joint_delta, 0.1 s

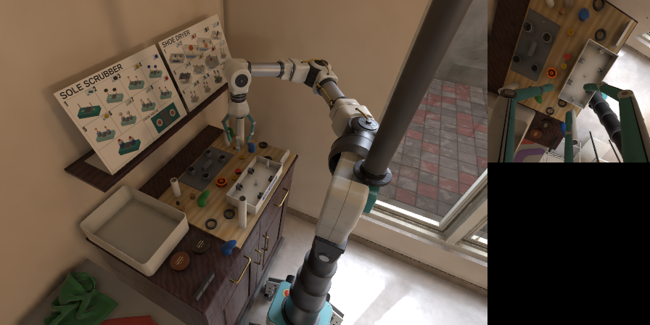R joints 97 57 -85 104 -82 98 52, 466 -222 285, -1 4 -100, -100 7 1, 71, tips 0 -42 200, 36 21 199, -36 21 199. Torso joints 496. Base. Camera 44 551 1019, 33 -64 -69, -89 -46 0

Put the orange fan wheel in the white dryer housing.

R518487484498494507487499t500500500i500500500m500500500 B500500500
